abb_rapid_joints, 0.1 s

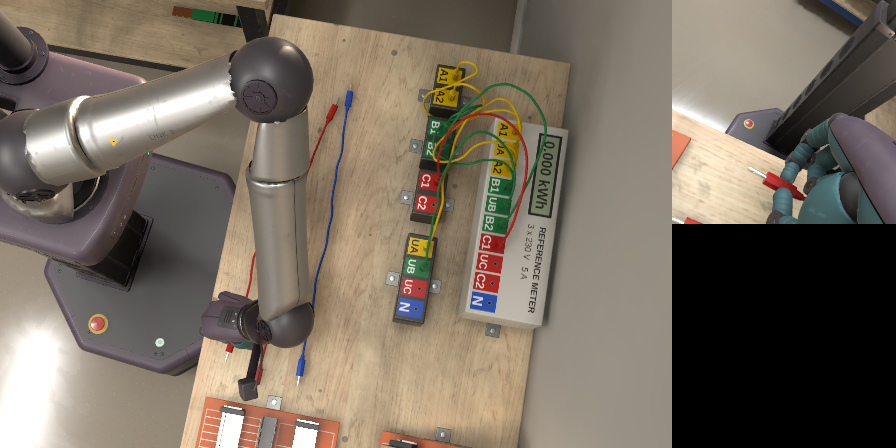R joints -25 67 -50 111 -141 -57 -45, 337 -146 67, 10 -13 -99, -99 0 -10, 0, tips 18 36 105, 19 56 108, 7 45 63, -10 43 56, -22 42 51. Torso joints 795. Base. Camera 540 -175 1435, -7 19 -98, 96 28 -2
MoveAbsJ [-24.9,67.4,-49.8,110.8,-140.8,-56.6,-44.7], vmax, fine, tool0;
g_MoveTo 0.0;
Set_thumb [18.1,36.5,105.5];
Set_index [18.7,55.8,107.9];
Set_middle [6.7,44.8,63.1];
Set_ring [-10.0,42.9,55.8];
Set_little [-22.0,42.3,50.8];
Set_torso [794.7];
Set_base [0.0,0.0,0.0];

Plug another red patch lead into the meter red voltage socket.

MoveAbsJ [-20.3,55.4,-50.5,110.4,-135.1,-64.2,-44.8], vmax, fine, tool0;
Set_thumb [21.2,61.3,87.2];
Set_index [24.7,31.4,88.4];
Set_middle [6.7,44.8,63.0];
Set_ring [-10.1,43.2,55.7];
Set_little [-21.7,42.3,50.7];
Set_base [-0.1,0.0,0.0];
